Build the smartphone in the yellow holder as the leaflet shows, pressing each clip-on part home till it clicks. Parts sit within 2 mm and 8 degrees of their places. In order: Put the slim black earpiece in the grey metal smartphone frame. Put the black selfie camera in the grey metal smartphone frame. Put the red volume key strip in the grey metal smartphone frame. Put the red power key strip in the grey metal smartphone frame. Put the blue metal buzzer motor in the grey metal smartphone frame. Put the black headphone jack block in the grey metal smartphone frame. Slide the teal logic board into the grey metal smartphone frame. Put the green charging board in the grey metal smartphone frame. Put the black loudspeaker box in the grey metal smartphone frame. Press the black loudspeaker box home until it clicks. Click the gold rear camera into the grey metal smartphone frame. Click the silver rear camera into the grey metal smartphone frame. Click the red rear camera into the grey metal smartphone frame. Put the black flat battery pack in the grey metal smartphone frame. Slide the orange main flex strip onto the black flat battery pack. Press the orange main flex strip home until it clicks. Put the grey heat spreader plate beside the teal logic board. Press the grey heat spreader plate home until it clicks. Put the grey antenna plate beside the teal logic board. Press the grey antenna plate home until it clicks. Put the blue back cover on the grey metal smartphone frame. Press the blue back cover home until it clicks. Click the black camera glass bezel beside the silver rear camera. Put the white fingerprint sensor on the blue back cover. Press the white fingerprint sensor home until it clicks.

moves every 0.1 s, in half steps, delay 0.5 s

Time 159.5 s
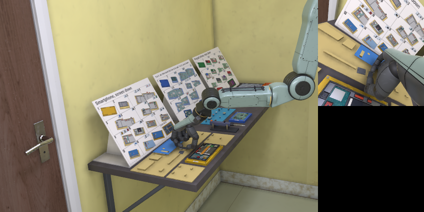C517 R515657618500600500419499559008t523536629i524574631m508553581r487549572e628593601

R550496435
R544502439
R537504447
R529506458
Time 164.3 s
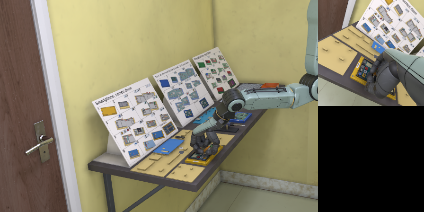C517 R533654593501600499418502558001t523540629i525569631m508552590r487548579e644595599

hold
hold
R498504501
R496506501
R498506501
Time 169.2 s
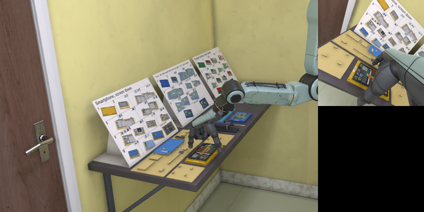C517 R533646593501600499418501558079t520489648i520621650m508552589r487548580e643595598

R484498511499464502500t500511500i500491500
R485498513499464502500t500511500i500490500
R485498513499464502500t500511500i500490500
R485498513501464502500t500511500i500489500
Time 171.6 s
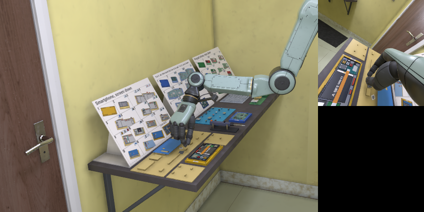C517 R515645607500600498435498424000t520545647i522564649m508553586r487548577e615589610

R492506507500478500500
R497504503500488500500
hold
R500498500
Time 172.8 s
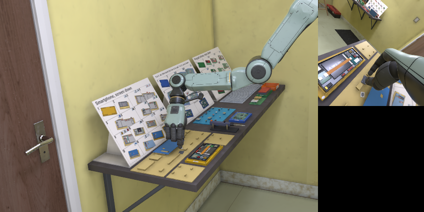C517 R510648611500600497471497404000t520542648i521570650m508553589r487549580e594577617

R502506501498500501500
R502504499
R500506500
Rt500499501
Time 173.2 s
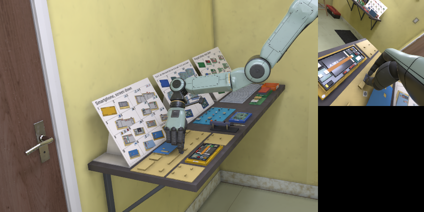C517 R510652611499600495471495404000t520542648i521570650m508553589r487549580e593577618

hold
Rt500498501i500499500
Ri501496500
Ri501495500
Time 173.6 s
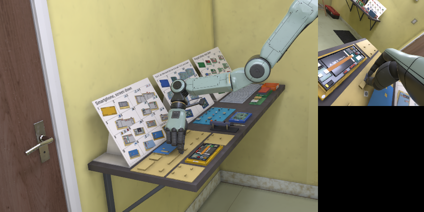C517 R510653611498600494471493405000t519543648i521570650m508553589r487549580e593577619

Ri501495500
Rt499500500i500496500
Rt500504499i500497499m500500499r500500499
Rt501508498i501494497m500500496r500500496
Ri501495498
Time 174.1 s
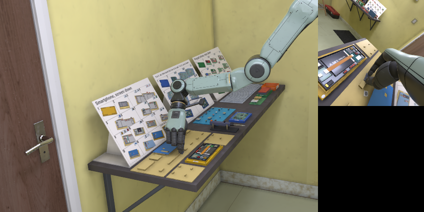C517 R510653611498600494471494405000t520543649i522569650m508553589r487549580e593577619

Rt500507498m500500496r500500496
Rm500500496r500500497
Rm500500496r500500497
Rm500500497r500501498
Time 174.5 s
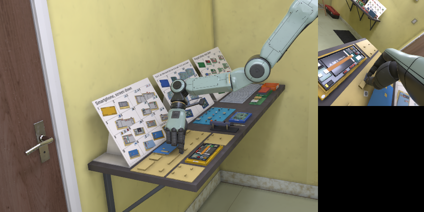C517 R510653611498600494471494405000t520544649i522564650m508553589r487549580e593577619

R501500498t500504499i500499499m499500500r500501500
R501496498t500502500i499503500m500500504r500500504
R499492498500488500500t500496501i499508501m500500507r500499506
R500490500500474500500t500492501i498510501m500500507r500499505
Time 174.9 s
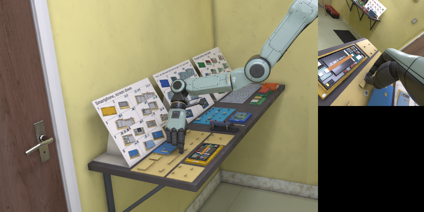C517 R510653611498600494470494405000t519546648i523561649m508553584r487549575e593577619

R500492500500468500500i499508501
R499498498499468498500t500496500r500500501
R499498498499478498500
hold
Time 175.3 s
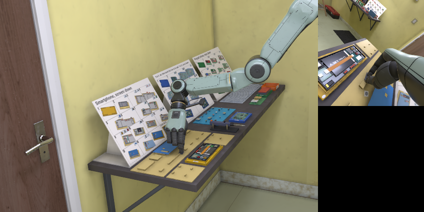C517 R510653611498600494471493405000t519547648i522563649m508553583r487549574e594577618

R502500499500498500500
hold
hold
hold
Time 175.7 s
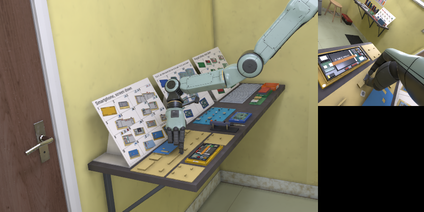C517 R510652611500600493492493401004t519539649i521573650m508553590r487548579e585570620

R501500498502504499500
R503500497502506501500
R505502496502508501500
R503502497504508499500
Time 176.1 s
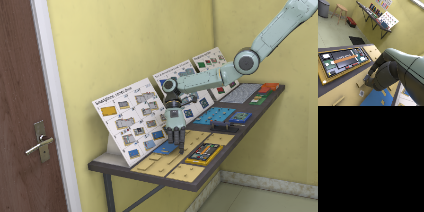C517 R510651611500600493496493400005t519539649i521573650m508553590r487548579e583568621

R501502498502504499500
hold
hold
hold
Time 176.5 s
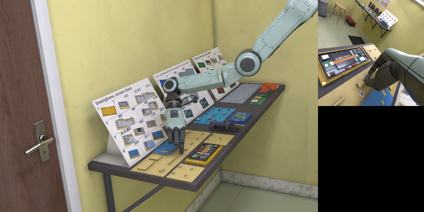C517 R510651610500600494494494400005t519539649i521573650m508553590r487548579e585570620

R499504498
R499508498
R499508498502500499500
R500506500
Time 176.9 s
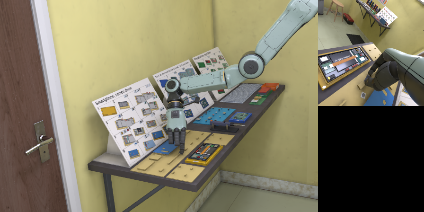C517 R511652610500600495490496401005t519539649i521573650m508553590r487548579e587572619

R500504500
R502504499
hold
hold
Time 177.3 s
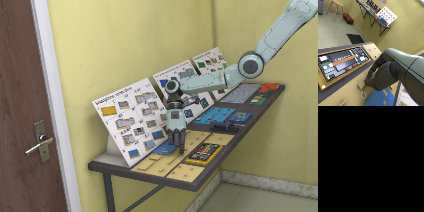C517 R510653610500600496490496401004t519539649i521573650m508553590r487548579e587572619

R500504500
Rt500504500i500496500
Rt500506500i500494500
Ri501493500
Rt500507500i501493500
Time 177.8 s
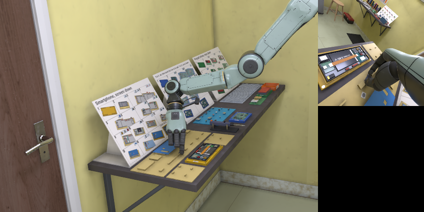C517 R510653610500600497490497401004t519540649i521573650m508553590r487548579e587572619

Rt500507499i500498499
R501506498t500509499i500499499
R501506498498500501500t500507498i501493498m500500499
Rt501511496i502490497m500500497r500500498
Rt501513495i502488496m500499496r500500496
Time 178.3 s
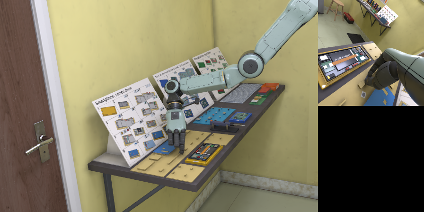C517 R510653610500600497490497401000t519541649i521569651m508553590r487548579e586572619

Rm500500496
Rm500500496r500500496
Rm500500496r500500497
Rm500500496r500500497
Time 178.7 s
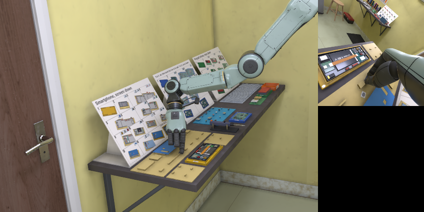C517 R510653610500600497490497401000t520542650i522565651m508553590r487548579e587572619

Rm500500496r500501497
hold
Rm500500497r500501497
R501502502
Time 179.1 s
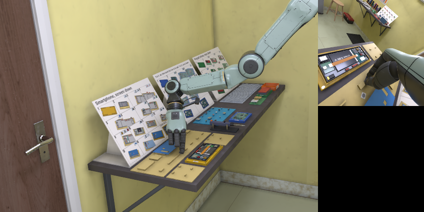C517 R511653609500600496490496401000t519540650i523563650m508553584r487548575e587572619

R501498502m500501497r500501498
R500494500t502514497i501494498
R500490500t502513497i501497499r499502499
R500486500t502512497i500498499m500500501
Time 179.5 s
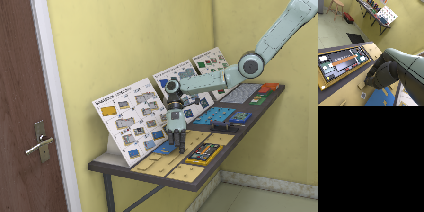C517 R511653609500600496490496401000t519540650i523563650m508553579r487549571e587572619

R500484500t502513497i501494498m500501500
R500486500t502507498i500501500m500500503r500499502
R500490500t502506499m500499506r501498505
Rt501505499i499502500m500499508r501498507
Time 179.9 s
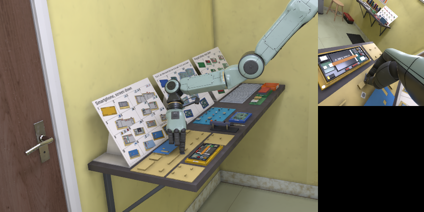C517 R511652610500600496490496401000t518544649i523557649m508553576r487550568e587572619

Rt501504499i499502501m500499507r500498507
Rt501504499i499503501m500500505r500499505
Rt501504499m500500504r500499503
Rt501507498i501496499m500500501r500501500
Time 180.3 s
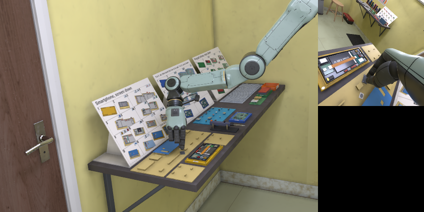C517 R510649610500600496490496401000t518546649i523559650m508554577r486552568e588573618

R500494500m500500497r500501498
R500486500r500500497
R500486500t502505499i501497499m500500497r500500498
R502490499m500500499
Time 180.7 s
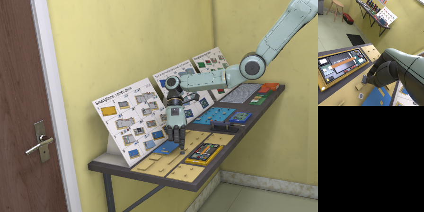C517 R511649610500600496490496401000t518547649i522563650m508552586r487549577e588573618

R500494500t501503499i500499499
R500498500t501502499i500502500m500500502r500500502
Rt501502499m500500504r500499503
Rm500500504r500499503
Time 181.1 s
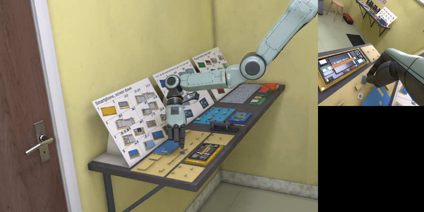C517 R510647610500600496490496401000t518548649i523562650m508553585r487549576e589574618

Rr500500502
Rt501504499r500500501
Rt500498500i498510502
Rt500483502i497525504
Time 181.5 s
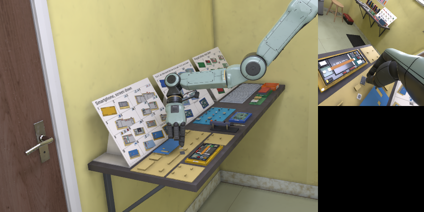C517 R511646610500600496490496401000t518546649i523561650m508552584r487549575e589574618

Rt499466503i496549502m500500501r500500501
Rt501451499i498550498
Rt502461497i500541494m500500501
Rt502476496i500522495
Rt500489497i499513496
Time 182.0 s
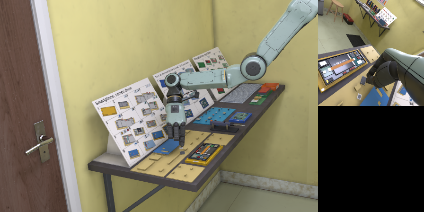C517 R511646610500600496490496401000t518545649i523562650m508552588r487549579e589574618

hold
Ri500503499
R500500500500504500500t500506501i500497501
R500502500500516500500t500510502i500494501
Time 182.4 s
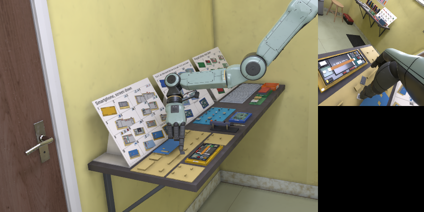C517 R511646610500600496490496401066t519497650i520613652m508552589r487548579e589574618

R500504500500530500500t500512501i500490501
R502504499500536500500t500511500i500490500
R502504499502538499500t500510500i500491500
R500504500502536499500t500510500i500491500
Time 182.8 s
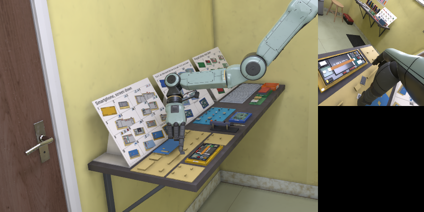C517 R511646610500600496490496401082t519487647i520623649m508552589r487549579e589574618

R500504500500536500500t500509497i500490495
R501504502500536500500t500510491i500490491
R502506501501536502500t502510484i501491486
R500506500501536502500t502508485i502492485
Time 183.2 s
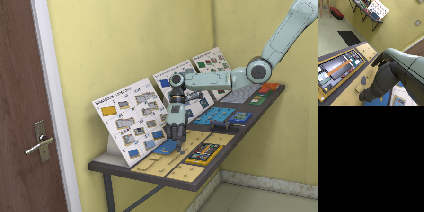C517 R511646610500600496471496404063t520500649i520612650m508552589r487549579e596578617

R500506500502536499500t502506489i502492490
R500504500502536499500t501507495i502492496
R502506499500536500500t500509498i501491499
R502504499500538500500t500509500i501495500
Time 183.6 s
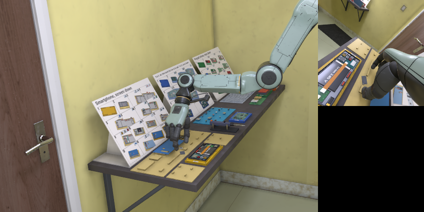C517 R511647610500600497446497416042t520514645i520597645m508552589r487549579e605584614

R500504500502538501500t500506500i500495500
R500506500502536501500t500505500i500495500
R500506500500536500500t500496499i500498499
R500506500500536500500t500499499i500496499m500500498r500500498
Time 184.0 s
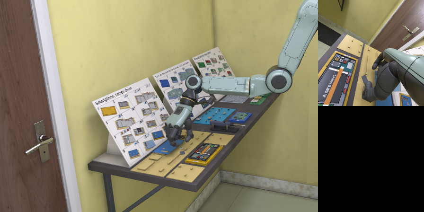C517 R511648610499600498425498434026t522524629i522586631m508552589r487549579e613588610

R502506499502536499500i500499500m500500501r500500501
R500506500502536499500t500503500m500500501r500500501
R500508500502534499500t500504501m500500501
R500508500502532499500t500501500i500498500m500500499r500500499
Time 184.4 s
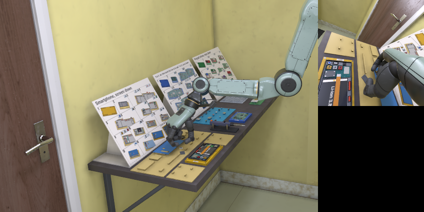C517 R511650610499600499409498459013t522534629i523579631m508552589r487549579e620591607

R500508500501528502500t501503499i501496499m500500497r500500497
R500506500501516502500t500501500i500500501m500500501r500499500
Ri500502500m500500501r500500501
hold
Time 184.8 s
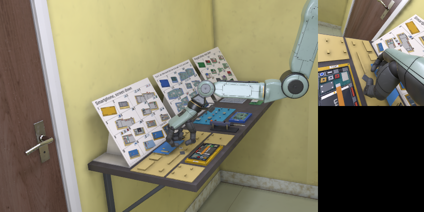C517 R511651610499600499401499486012t522533628i523576630m508552590r487548580e625592604

hold
R502514499
R502526499501500498500
R500526500
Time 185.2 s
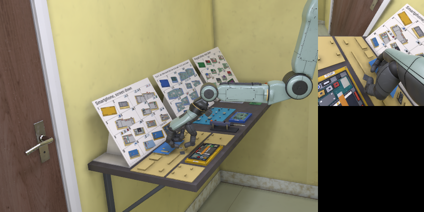C517 R511652610499600500400499505008t523536628i524574630m508552588r487548578e627593602

R498516501
R500512500
R500508500
R500506500
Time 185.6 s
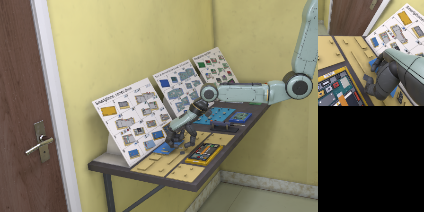C517 R511654610499600500400499505009t522536629i524577630m508552589r487548579e627593602

hold
hold
Rt500502500i500499501
Rt500505500i500496501
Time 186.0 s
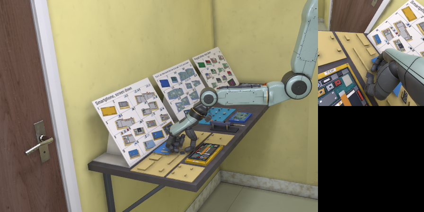C517 R511658610500600500400500505009t522536629i524577630m508552589r487548580e626592602

hold
Ri500495500
Rt500497500i500499500
Rt500499499i500497499m500500499r500500499
R502504499t500503498i501495498m500500496r500500496
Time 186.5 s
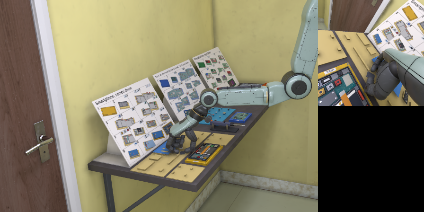C517 R511659610500600500400499505008t522537629i524576630m508552589r487548580e626592602

hold
Rm500500496r500500496
Rm500500496r500500497
Rm500500496r500500497
Rm500500496r500501497
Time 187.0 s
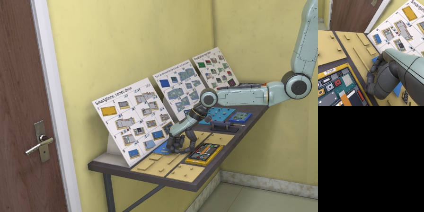C517 R511659610500600500400500505005t522538629i524573631m508552589r487548579e626592602

hold
R502500499m500500497r500501497
R502492499
R503482497500504500500m500501498r500501498
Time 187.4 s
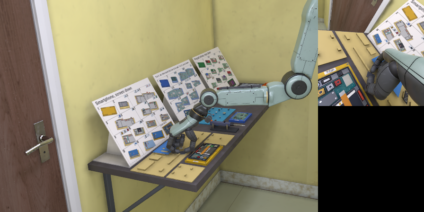C517 R511659610499600500400499505005t522538628i524572631m508552584r487549574e626592602

R509472487500514500500
R518468476500524500500
R522474470500532500500
R524484470500536500500
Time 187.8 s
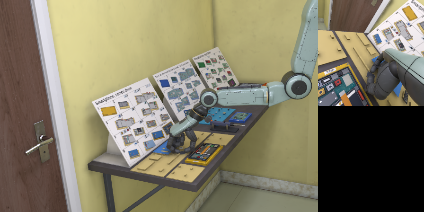C517 R511659610500600500400500505005t522538629i524572631m508552579r487550571e626592602

R524492470500536500500
R526498467500536500500
R526504467500536500500
R522508470500532500500
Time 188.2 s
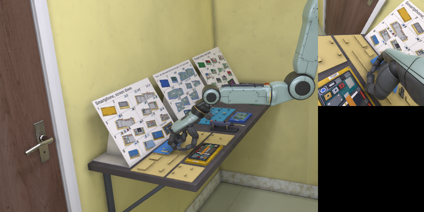C517 R513653608500600500401500515005t522538629i524572631m508553577r487551569e630593601

R517512478500524500500
R511514486500514500500
R505510494499506498500
hold
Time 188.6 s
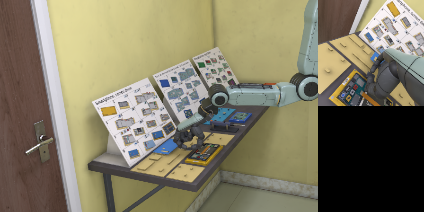C517 R519651601499600500409499542005t522538629i524572631m508553577r487551569e634594599

hold
hold
R500502500
R498504501499500498500
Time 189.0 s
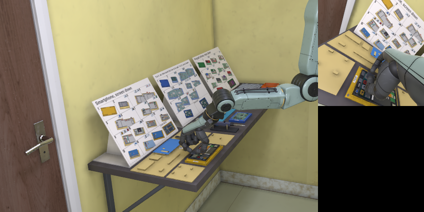C517 R522653596498600501419498558005t522538629i524572631m508553577r487551569e635594597

R498504501
R500502500
R502502499
R500502500
hold
